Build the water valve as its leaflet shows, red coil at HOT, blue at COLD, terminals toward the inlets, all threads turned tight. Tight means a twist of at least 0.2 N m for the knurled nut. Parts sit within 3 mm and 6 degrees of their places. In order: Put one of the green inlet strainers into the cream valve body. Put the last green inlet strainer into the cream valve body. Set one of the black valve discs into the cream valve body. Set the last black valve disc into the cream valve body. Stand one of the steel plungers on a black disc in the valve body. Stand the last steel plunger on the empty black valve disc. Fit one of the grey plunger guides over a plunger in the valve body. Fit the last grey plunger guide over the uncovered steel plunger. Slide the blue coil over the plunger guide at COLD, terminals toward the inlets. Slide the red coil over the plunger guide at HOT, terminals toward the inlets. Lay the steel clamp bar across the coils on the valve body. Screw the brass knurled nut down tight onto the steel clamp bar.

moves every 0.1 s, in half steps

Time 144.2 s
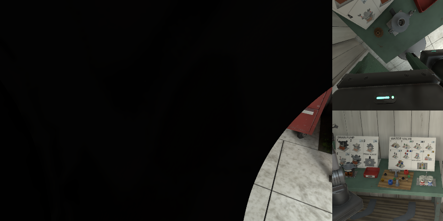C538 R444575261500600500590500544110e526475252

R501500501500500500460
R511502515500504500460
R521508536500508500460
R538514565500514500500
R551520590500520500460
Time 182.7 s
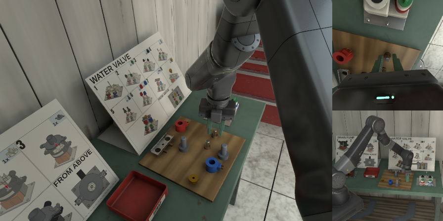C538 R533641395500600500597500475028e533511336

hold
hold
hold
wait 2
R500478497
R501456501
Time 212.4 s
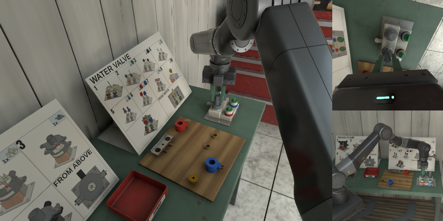C538 R539629427500600500597500475024e538524347

hold
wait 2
R499474499
R498450493501498501529
R494454468501488501500
R487476440500476500500
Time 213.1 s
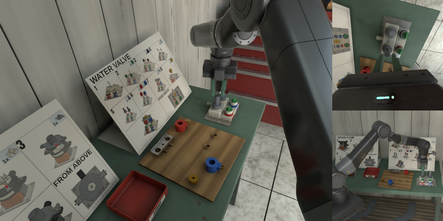C538 R539621425500600501598501479024e539518343

R479496410499466499500
R474510392500458500500
R473516384500456500500
R475518382500454500500
R475520382500454500500
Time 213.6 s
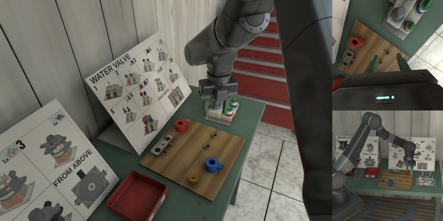C538 R532624397500600501599500517053e535502329

R473520384499456499500
R474520387499456499500
R475520391500456500500
R480522406500464500500
R487522428500472500500
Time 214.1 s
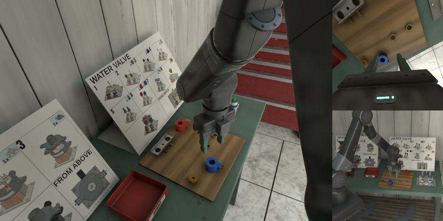C538 R525630368500600501584499554053e529494317

R492520458499484501500
R498516482499494501500
R500510494
R500506497
hold
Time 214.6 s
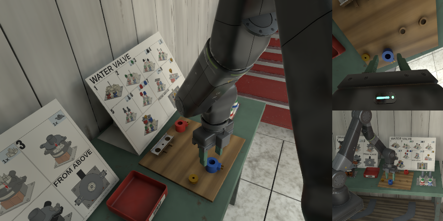C538 R524634362500600500580500560053e527495317

hold
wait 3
R501500501
hold
hold
hold
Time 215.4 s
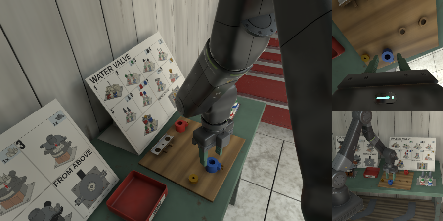C538 R524635363500600500580500560053e527495317

R501506496500496500500
R501516496500492500500
R500524497
R500524497
R500518497
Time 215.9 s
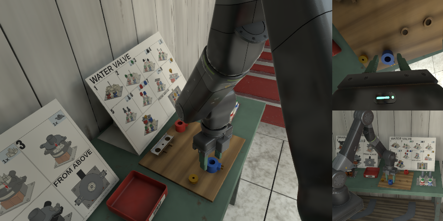C538 R524639362500600500578500563053e526498320

R501512499
hold
hold
R501500499501500499460
R500500497501500499460
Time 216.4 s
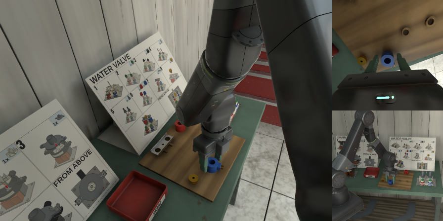C538 R525641362500600500578500563053e525499322

R499498499500500500460
R500498500
R501500499500500500463
hold
hold
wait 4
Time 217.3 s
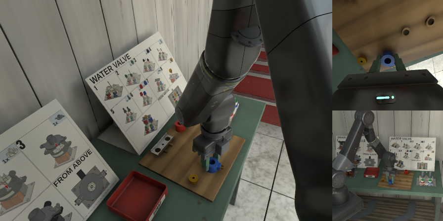C538 R524641362500600500578500563037e525499322

R501486499
R503470503
R507458525
R515454555500502500500
R524456584500506500500
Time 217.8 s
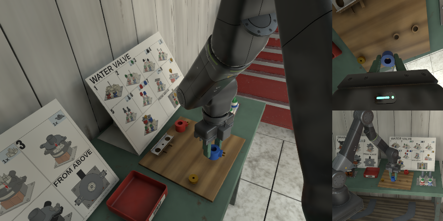C538 R527632370500600500578500562037e529496319

R529458605500506500500
R531462615500506500500
R532464616500506500500
R532464613503506500500
R532462613503506500500
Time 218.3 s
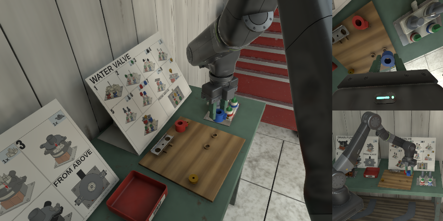C538 R535622402500600500582500557037e536503329

R531462615500506500500
R531464615500506500500
R532468613503506500500
R531470609503506500500
R526482596500506500500
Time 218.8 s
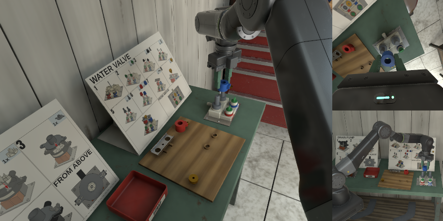C538 R544614433500600500585500553037e541519344

R521498578
R512512546503502500500
R504516517
R499508501
R499504499
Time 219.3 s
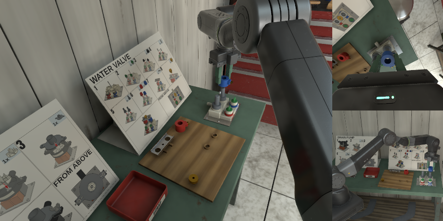C538 R546617442500600500586500551037e542533352

hold
hold
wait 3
R498496496
hold
R498496496
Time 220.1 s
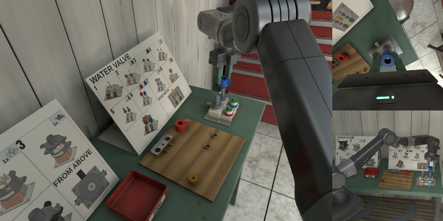C538 R546617442500600500586500551037e542532352

hold
hold
R500506497
R500516497
R500516497
R500512497
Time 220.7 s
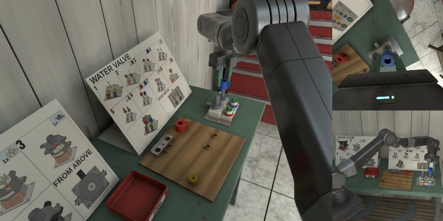C538 R546620442500600500586500551037e542534353

R500516497
R500524497
R499532499
R499534499
R497528497
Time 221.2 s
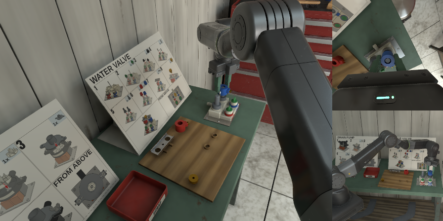C538 R546628442500600500586500551037e542537354

R498516496
R500506497
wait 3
R500500497500500500510
R500500497500500500507
hold
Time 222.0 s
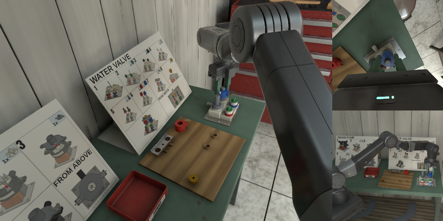C538 R546630442500600500586500551037e542538355

hold
hold
hold
hold
hold
R499476499
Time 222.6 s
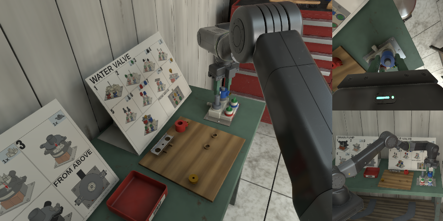C538 R546630442500600500586500551044e542538355

R496454496500502500509
R482438484500512500500
R466438469500528500500
R437466445500550500500
R412500425500570500500
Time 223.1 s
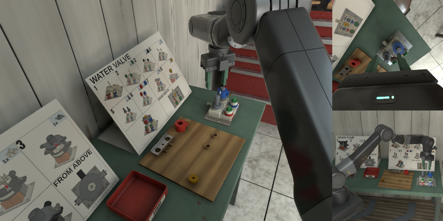C538 R536618433500600500597500525053e538526348

R400518417500580500500
R401524418500582500500
R401528418500580500500
R404530421500578500500
R417536430499568501500
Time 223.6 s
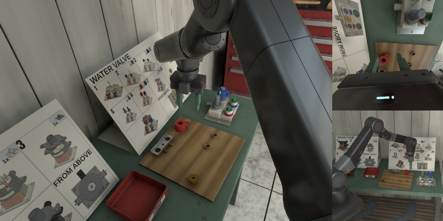C538 R509626412501600500588500453053e524515337

R435540446500552503500
R463536469500530500500
R485528487500512500500
R498516496
R501506499
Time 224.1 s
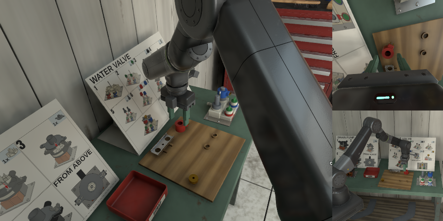C538 R502634406500600500577500436053e518517335

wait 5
R503500500
hold
hold
hold
R500508497
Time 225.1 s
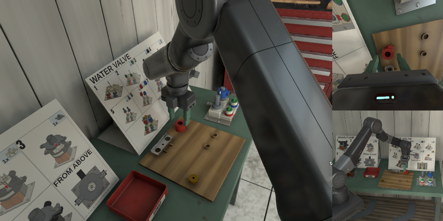C538 R502634406500600500577500437053e518517336

R500520497
R501526499
R501524499
R501518499
R500512497
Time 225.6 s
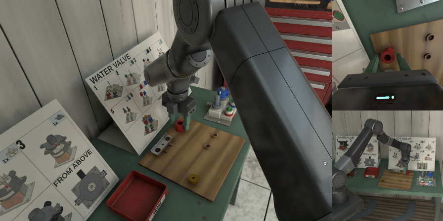C538 R503640406500600500577500437053e517521338

hold
R501500499
R501498499500500500460
R501498499500500500460
R501498499500500500460
hold
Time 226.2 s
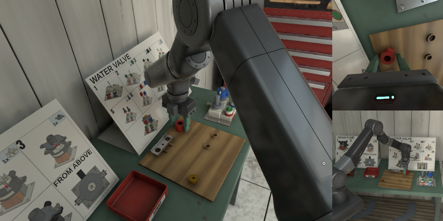C538 R503641406500600500577500437040e517521338

R499498499500500500460
R499498499500500500490
R501498499500500500490
R501498499500500500490
hold
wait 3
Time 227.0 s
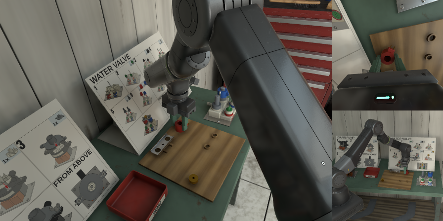C538 R503641406500600500577500437037e517521338

R501484499
R503468500501502501500
R517448508501514501500
R538436518500526500500
R565434538500546500500
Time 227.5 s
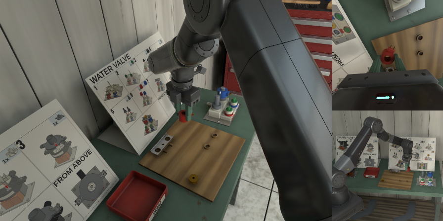C538 R508630409500600500567500426037e521516336

R587440553500564500500
R600444559500572500500
R602448558500570500500
R592458551500564500500
R574470543500554500500
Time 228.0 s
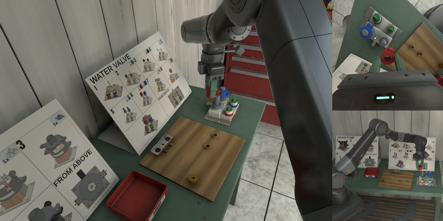C538 R534617425500600500510500401037e535516341

R548488528501534499500
R523504513501516499500
R506508503501506499500
R500504497
R498500496500500500500
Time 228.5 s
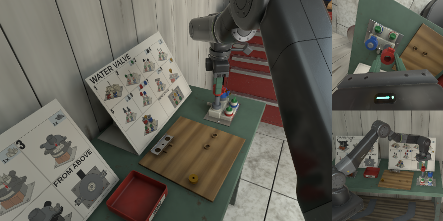C538 R539617428500600501498501400037e538519343

hold
hold
R500504497
R500512497
R500514497
R499512499
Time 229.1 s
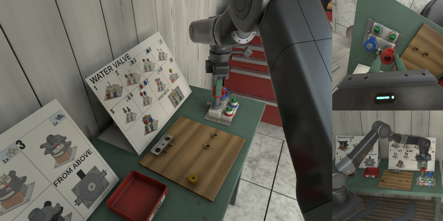C538 R539620428500600500498500400037e538520344

R499516499
R499524499
R500532497
R500534497
R500528497
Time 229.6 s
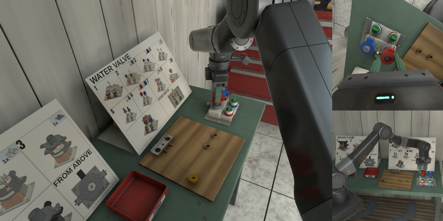C538 R539627428500600500498500400037e538523346

R500518497
R500506500
R500500500
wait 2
R500500497500500500510
R500500497500500500507
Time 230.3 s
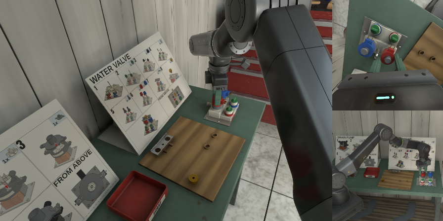C538 R539630428500600500498500400037e538525347

hold
hold
hold
hold
hold
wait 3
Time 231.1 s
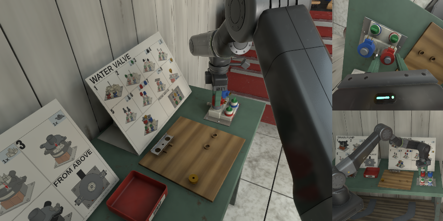C538 R539630428500600500498500400044e538525347

R500476497
R497454494500498500503
R485440487500492500500
R467444470500482500500
R440468450500466500500
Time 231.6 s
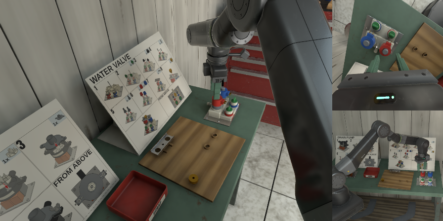C538 R535619425500600500505500400047e537518342

R417500430500454500500
R406522422500448500500
R407528421500448500500
R409532422500448500500
R409532422500448500500
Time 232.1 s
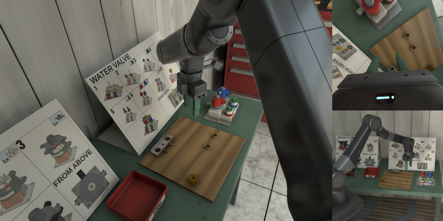C538 R511625405500600501550500413047e524510332

R409532422500448500500
R412532425500450500500
R425530437500456500500
R442530450499466501500
R466526469499480501500
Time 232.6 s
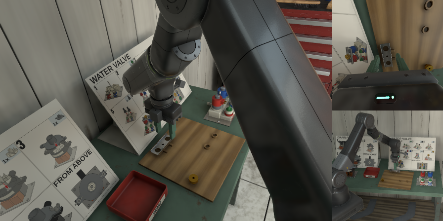C538 R489633388500600501582500442047e510509325

R487520485500492500500
R497510497500498500500
R500504500
hold
hold
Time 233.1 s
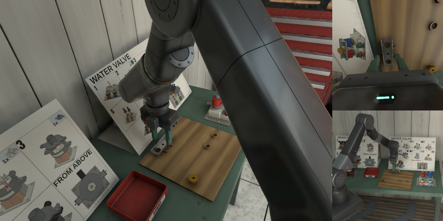C538 R487637386500600500584500445047e508511325

R501498499
hold
R501500499
R501508499
R501518499
R501524499
R501524499
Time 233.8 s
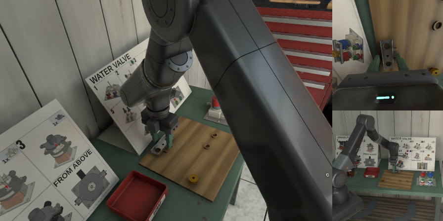C538 R487641386500600500584500445047e508513326

R501514499
hold
hold
R501498499500500500460
R501498499500500500460
R501498499500500500460
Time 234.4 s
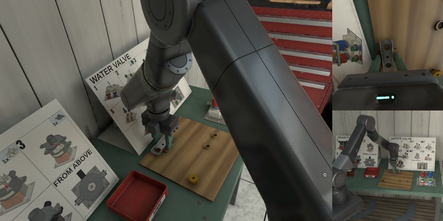C538 R487642386500600500584500445032e507514327

R501498499500500500460
hold
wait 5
R501484499
R506470503
R524458519
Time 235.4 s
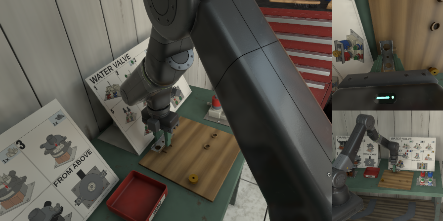C538 R488638386501600500584500445032e508513326

R547452540
R572452560500498500500
R587456574500496500500
R594460581500496500500
R596462582500496500500
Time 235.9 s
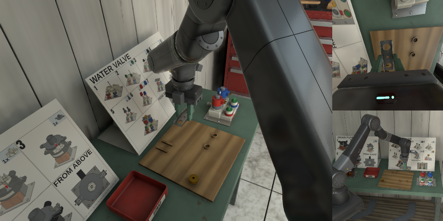C538 R510627405500600500585500448032e521511332

R596462582
R594462581501498499500
R593462579501496499500
R591464578
R584478571500498500500
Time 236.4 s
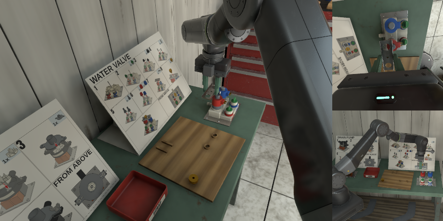C538 R535617427500600500586500450032e535518342

R571494559
R544510535
R516518512
R501512501503498500500
R499504499
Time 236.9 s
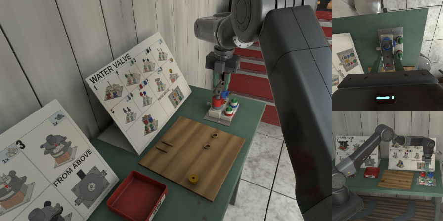C538 R543620434500600500587500451032e541526348

R500500497
hold
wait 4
R497498497
hold
hold
